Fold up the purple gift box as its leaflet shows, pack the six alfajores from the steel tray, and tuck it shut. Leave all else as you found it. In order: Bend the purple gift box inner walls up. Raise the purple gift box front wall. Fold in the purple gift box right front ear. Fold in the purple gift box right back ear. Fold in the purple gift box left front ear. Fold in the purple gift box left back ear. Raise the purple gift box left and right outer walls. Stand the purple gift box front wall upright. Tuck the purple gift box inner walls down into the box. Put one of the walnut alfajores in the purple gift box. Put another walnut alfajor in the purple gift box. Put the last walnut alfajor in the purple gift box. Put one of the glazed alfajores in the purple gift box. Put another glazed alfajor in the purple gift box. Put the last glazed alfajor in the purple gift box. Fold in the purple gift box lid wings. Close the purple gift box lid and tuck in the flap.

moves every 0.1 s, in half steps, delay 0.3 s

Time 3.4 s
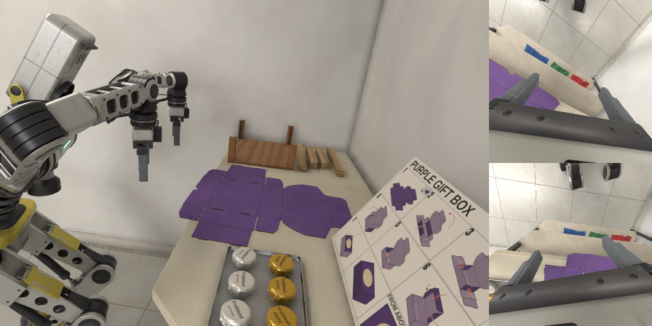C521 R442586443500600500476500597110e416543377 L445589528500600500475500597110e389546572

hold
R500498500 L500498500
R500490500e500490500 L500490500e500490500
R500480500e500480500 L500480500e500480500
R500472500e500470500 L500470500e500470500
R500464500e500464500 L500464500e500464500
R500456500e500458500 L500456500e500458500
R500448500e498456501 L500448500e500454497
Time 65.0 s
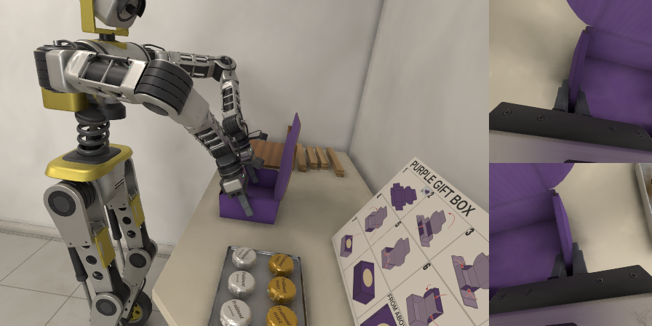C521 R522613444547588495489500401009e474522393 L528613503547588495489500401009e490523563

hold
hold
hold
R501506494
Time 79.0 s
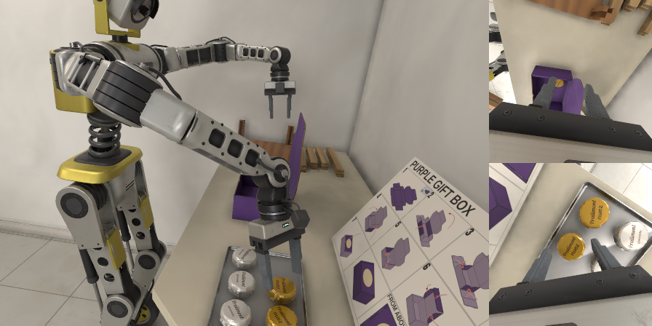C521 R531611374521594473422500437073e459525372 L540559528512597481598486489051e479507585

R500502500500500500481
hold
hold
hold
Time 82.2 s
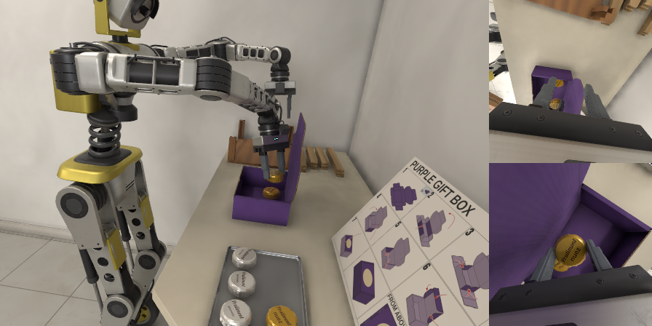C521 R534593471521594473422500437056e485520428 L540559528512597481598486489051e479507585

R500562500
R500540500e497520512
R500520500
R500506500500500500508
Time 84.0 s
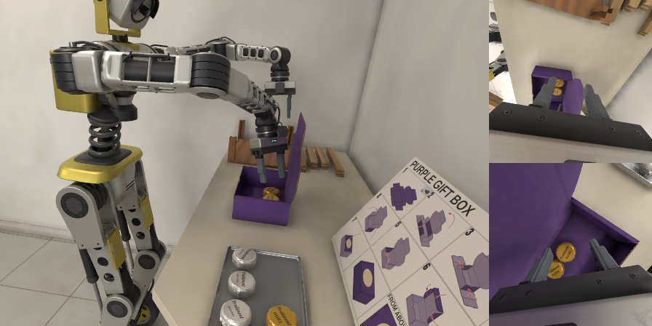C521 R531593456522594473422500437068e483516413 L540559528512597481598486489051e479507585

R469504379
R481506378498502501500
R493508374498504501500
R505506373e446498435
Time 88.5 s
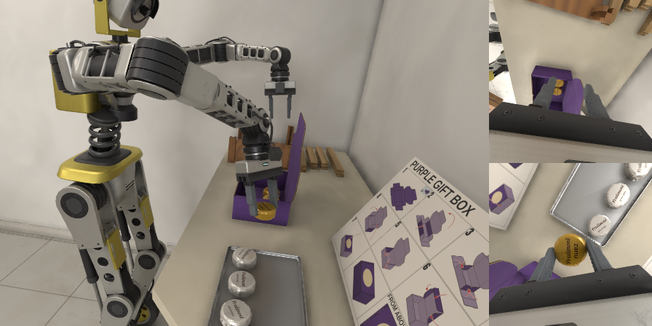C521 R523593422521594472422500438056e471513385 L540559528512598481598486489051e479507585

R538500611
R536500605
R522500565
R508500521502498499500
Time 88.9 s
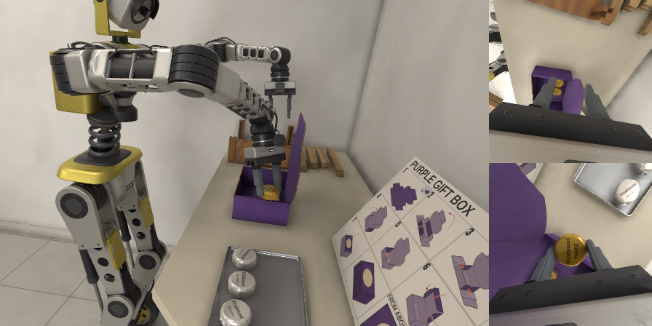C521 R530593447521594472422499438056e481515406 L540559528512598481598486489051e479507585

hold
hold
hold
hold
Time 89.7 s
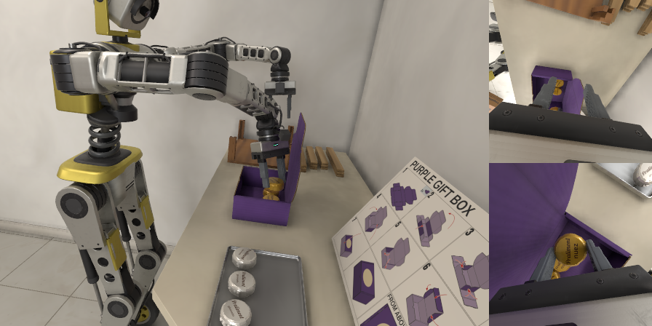C521 R533596455522594473422500437056e483519414 L540559528512597481598486489051e479507585

R500562500
R498542501
R501516502
R498506501500500500508
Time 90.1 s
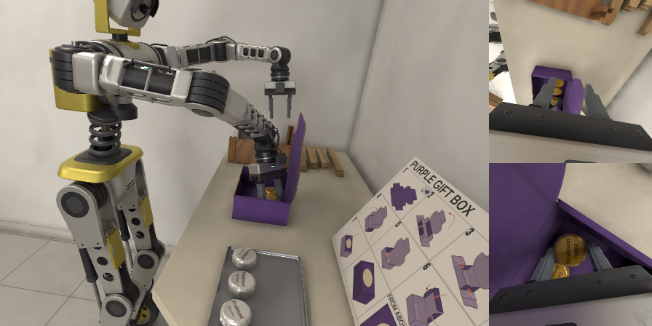C521 R533612455521594473422500437056e484526417 L540559528512598481598486489051e479507585

hold
hold
hold
hold
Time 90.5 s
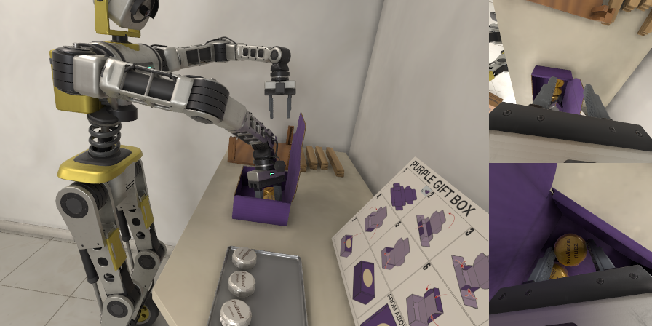C521 R533616455522594473422500437064e484531418 L540559528512597481598486489051e479507585

hold
R502454499
R500408497e502438479
R495392486e495428466
R488406469500500500505e489438454
R476444433e480454431
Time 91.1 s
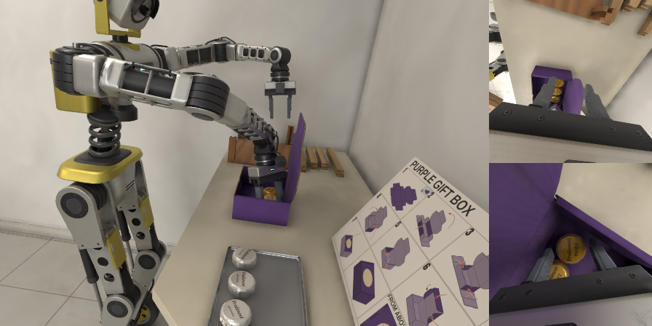C521 R533606455522594473422500437064e484524416 L540559528512598481598486489051e479507585

R466482399500500503504
R461500380
R459504379501500502500
R463506381505500504500e437494402
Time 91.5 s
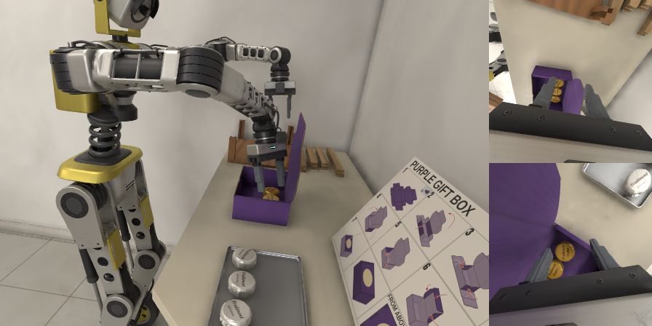C521 R529593445522594473422500437073e481515406 L540559528512597481598486489051e479507585

R468508380509502509500e430496410
R472508379510500510500e426504418
R473510381513500511500e427510429
R475510380514500512500
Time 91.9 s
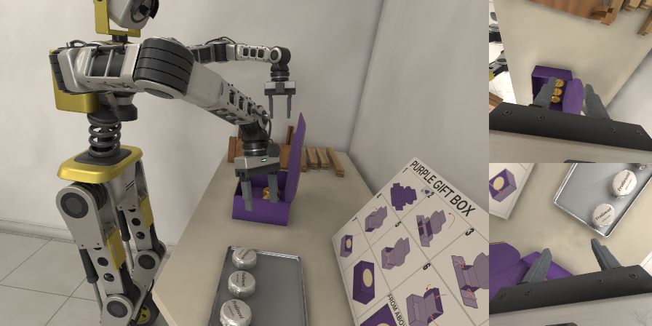C521 R520594415519595477422500437073e465513379 L540559528512597481598486489051e479507585

R475510380514500512500
R475510380514500512500
R475510380513500511500
R476510382513500511500e460512479
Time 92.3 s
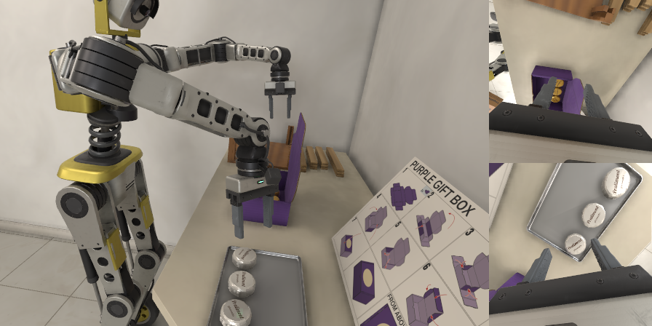C521 R514596389510599487422500437073e449515365 L540559528512597481598486489051e479507585

R478514388513500511500e477510489
R482538417509500509500e496516498
R489558451505500504500
R496542478501498502500
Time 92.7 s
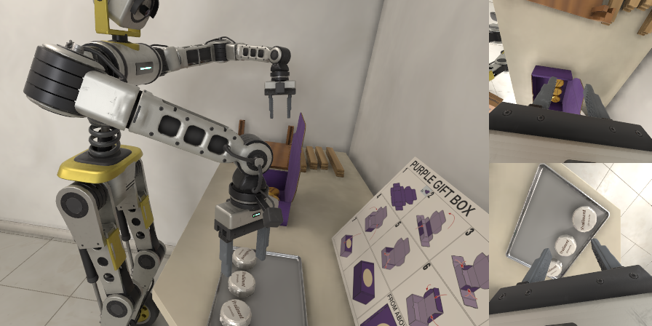C521 R510598366503600496422500438073e441518360 L540559528512597481598486489051e479507585

R500514493
R501500502500500500500
hold
hold
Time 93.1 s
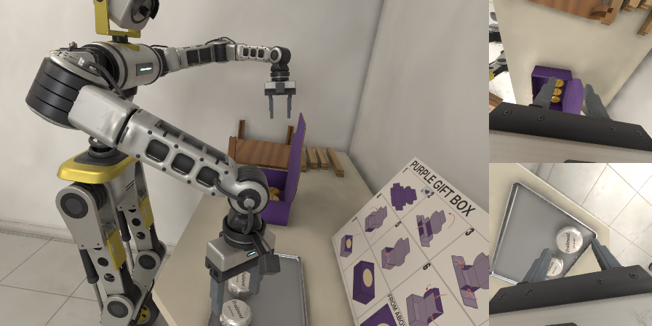C521 R507607356500600500422500437073e442522360 L540559528512597481598486489051e479507585

R502522499
R502542499
R502544499
R502532499
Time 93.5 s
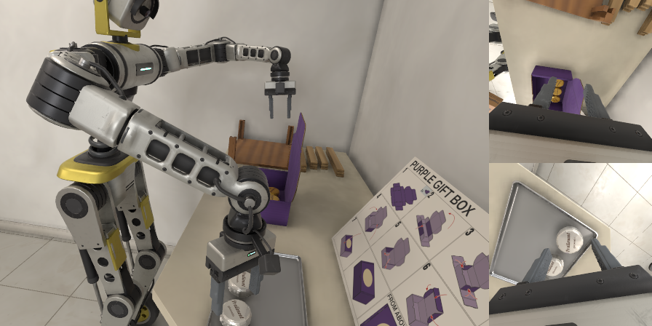C521 R508607357500600500422500438073e442522360 L540559528512597481598486489051e479507585

R499518498
R500506500500500500481
hold
hold
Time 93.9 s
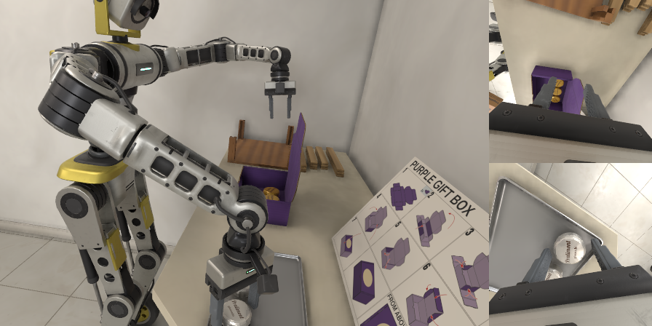C521 R508615356500600500422500438073e444526362 L540559528512598481598486489051e479507585

hold
R500492500
R500458500
R501424504e479466488
R501414529e480458492
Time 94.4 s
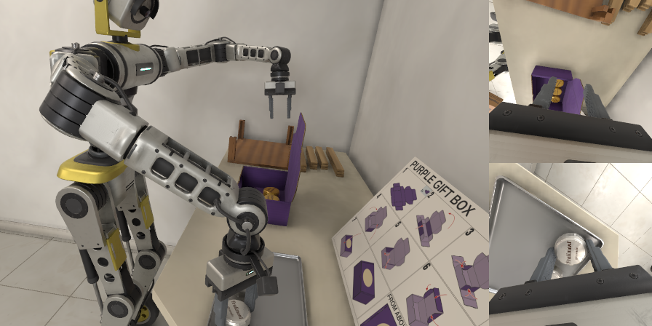C521 R508616356500600500422500438056e444526362 L540559528512598481598486489051e479507585

R505424558
R507452589
R510478609500500500500
R509492619
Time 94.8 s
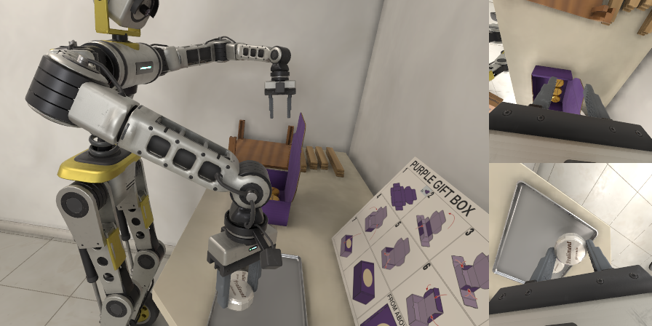C521 R508601361500600500422500438056e441519360 L540559528512598481598486489051e479507585

R509494622e542484524
R509494622
R509494622
R509494622
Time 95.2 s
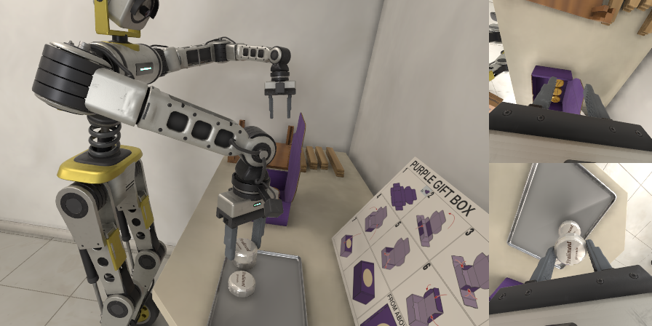C521 R510596381500600500422500438056e444517362 L540559528512598481598486489051e479507585

R509494619e560490548
R509494619e560488556
R511496618e559492561
R511498615
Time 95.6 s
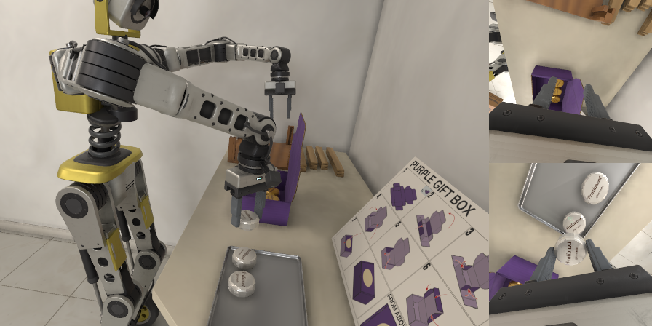C521 R512594407500600500422500437056e456515369 L540559528512598481598486489051e479507585

R512498612
R512498612
R512500612e546504580
R512500612e542502588
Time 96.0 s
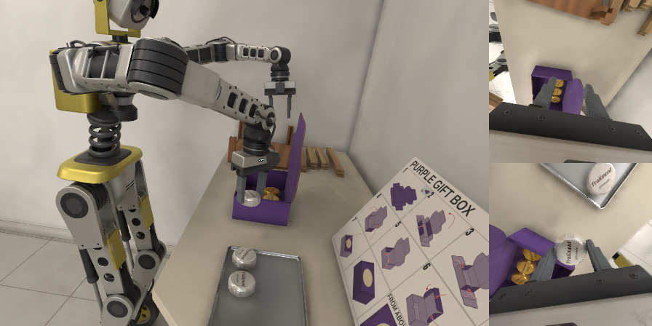C521 R514594433500600500422500438056e469513383 L540559528512598481598486489051e479507585

R512500612e536504595
R511500611
R512498609
R512500609
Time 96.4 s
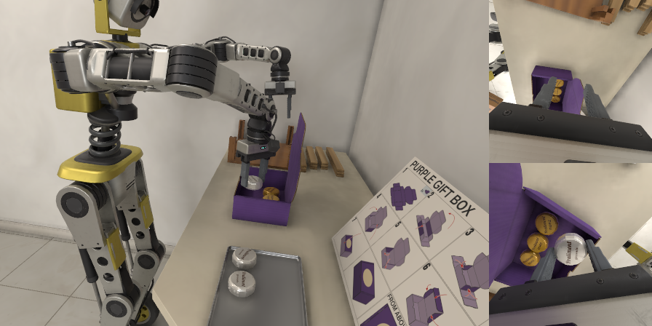C521 R517593458500600500422500438056e479514401 L540559528512598481598486489051e479507585

R512500605e508516600
R505500565
R501500522
R502500499
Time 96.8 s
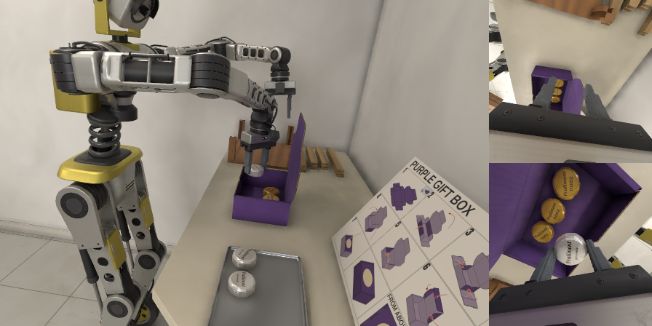C521 R519593482500600500422500438056e484518422 L540559528512598481598486489051e479507585

hold
R502504499
R502536499
R500570497
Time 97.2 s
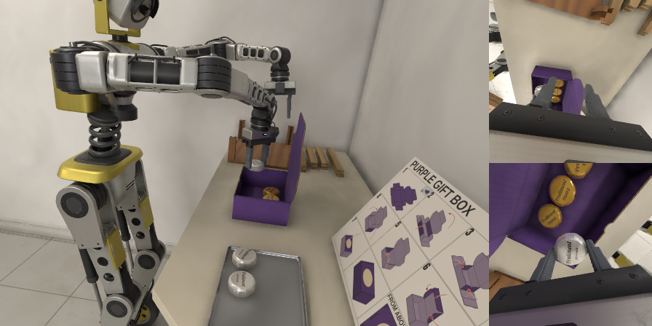C521 R520593490500600500422500438056e485519431 L540559528512598481598486489051e479507585

R500584500
R500580500e496544515
R500562500e496530515
R500540500
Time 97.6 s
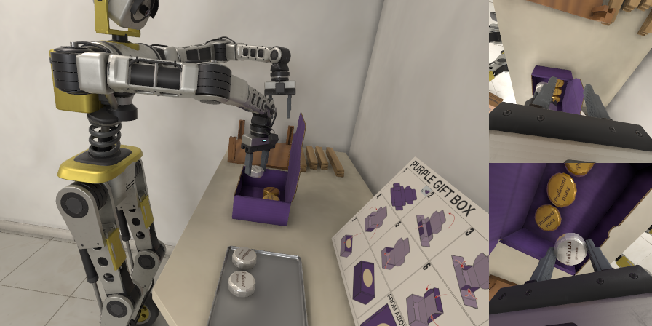C521 R520601490500600500422500438056e485524431 L540559528512598481598486489051e479507585

R501520502
R500508500500500500509
hold
hold
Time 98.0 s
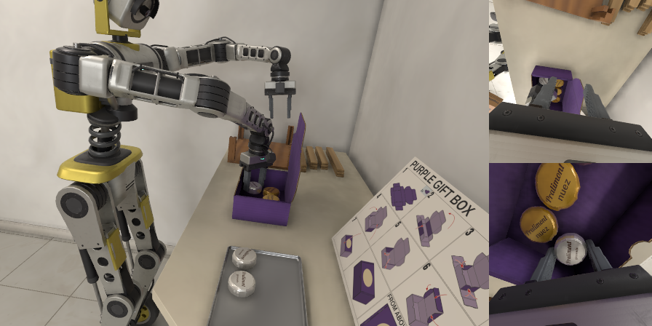C521 R520615490500600500422500438056e484532435 L540559528512597481598486489051e479507585

R500498500
hold
hold
hold
R500456500
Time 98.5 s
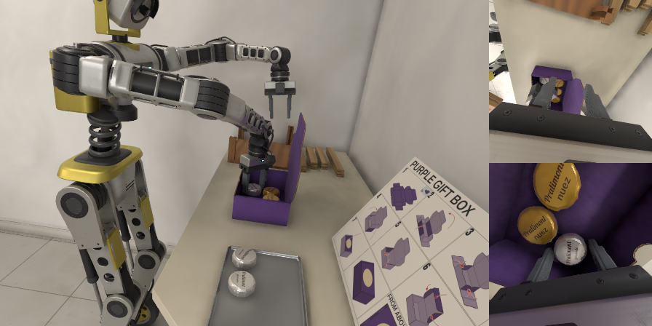C521 R520616490500600500422500438065e484532435 L540559528512598481598486489051e479507585

R500410497
R499394488
R496406471500500500503e502438459
R492442434e498450432
R489478397e490466404
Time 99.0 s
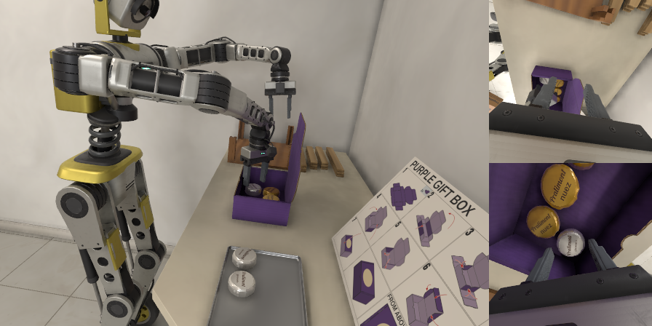C521 R520603490500600500422500438065e485523430 L540559528512597481598486489051e479507585

R487498379
R487502376498500501503
R487502376498500501500
R485502377e458488404
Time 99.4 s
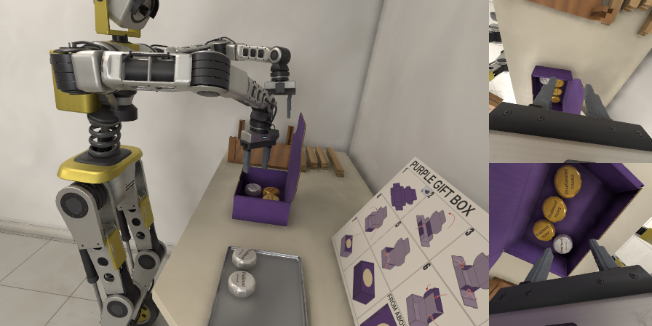C521 R519593473501600500422500438068e482515411 L540559528512597481598486489051e479507585

R485502377
R487502376500500500504
R488504378
R488506378498498501500e444502432
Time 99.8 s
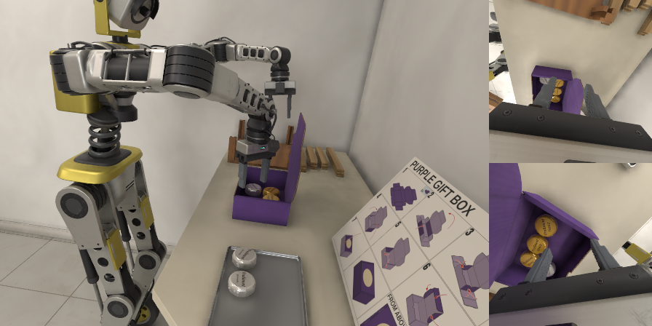C521 R516593446500600500422500438071e473513389 L540559528512597481598486489051e479507585

R490510377498496501500e442500441
R493510377500494500500e441506446
R494512379500494500500e444512454
R494512379500494500500e446512460
